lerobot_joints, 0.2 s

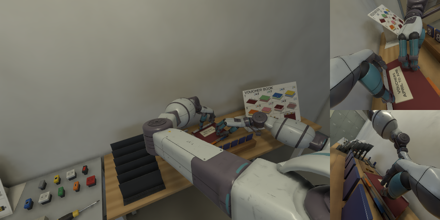R joints 44 31 -40 85 101 -40 -65, 734 -26 67, 25 53 -81, 34 74 58, 6, tips 22 45 153, 33 71 155, 9 72 154. L joints 88 28 -91 67 104 -41 -38, 832 27 90, 2 -5 -100, -42 91 -6, 85, tips 21 4 153, 34 -101 155, 9 -101 154. Torso joints 534. Base. Camera 10 429 822, 83 -11 -55, -20 -97 -10
{"right_j1.pos": 44.4, "right_j2.pos": 31.0, "right_j3.pos": -39.9, "right_j4.pos": 84.8, "right_j5.pos": 101.4, "right_j6.pos": -39.5, "right_j7.pos": -65.3, "right_grip.pos": 5, "right_thumb_x.pos": 21.7, "right_thumb_y.pos": 45.0, "right_thumb_z.pos": 153.2, "right_index_x.pos": 33.4, "right_index_y.pos": 71.4, "right_index_z.pos": 154.7, "right_middle_x.pos": 9.2, "right_middle_y.pos": 71.5, "right_middle_z.pos": 154.5, "left_j1.pos": 87.7, "left_j2.pos": 27.9, "left_j3.pos": -91.3, "left_j4.pos": 67.2, "left_j5.pos": 103.8, "left_j6.pos": -40.9, "left_j7.pos": -37.7, "left_grip.pos": 71, "left_thumb_x.pos": 21.4, "left_thumb_y.pos": 4.2, "left_thumb_z.pos": 153.2, "left_index_x.pos": 33.8, "left_index_y.pos": -101.0, "left_index_z.pos": 154.6, "left_middle_x.pos": 9.3, "left_middle_y.pos": -100.8, "left_middle_z.pos": 154.4, "t1.pos": 534.0, "forward.pos": 0.0, "left.pos": 0.0, "turn_left.pos": 0.0}

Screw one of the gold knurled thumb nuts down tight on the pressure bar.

{"right_j1.pos": 44.3, "right_j2.pos": 30.7, "right_j3.pos": -40.0, "right_j4.pos": 84.3, "right_j5.pos": 101.5, "right_j6.pos": -39.6, "right_j7.pos": -65.8, "right_grip.pos": 18, "right_thumb_x.pos": 22.6, "right_thumb_y.pos": 29.4, "right_thumb_z.pos": 156.1, "right_index_x.pos": 34.0, "right_index_y.pos": 70.9, "right_index_z.pos": 155.2, "right_middle_x.pos": 9.2, "right_middle_y.pos": 71.5, "right_middle_z.pos": 154.5, "left_j1.pos": 88.3, "left_j2.pos": 28.3, "left_j3.pos": -91.9, "left_j4.pos": 67.2, "left_j5.pos": 103.8, "left_j6.pos": -41.3, "left_j7.pos": -37.8, "left_grip.pos": 64, "left_thumb_x.pos": 21.4, "left_thumb_y.pos": 2.1, "left_thumb_z.pos": 153.8, "left_index_x.pos": 33.8, "left_index_y.pos": -95.0, "left_index_z.pos": 154.6, "left_middle_x.pos": 9.3, "left_middle_y.pos": -94.9, "left_middle_z.pos": 154.4, "t1.pos": 533.1, "forward.pos": 0.0, "left.pos": 0.0, "turn_left.pos": 0.0}
